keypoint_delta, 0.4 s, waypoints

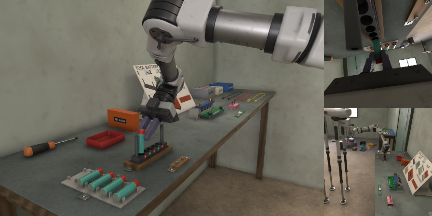R -57 240 704, -42 63 -65, 84 1 -54, 20. Base. Camera 323, 0 22 98, 100 1 0

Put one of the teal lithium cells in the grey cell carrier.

R501507502507500494492500504 B500500500
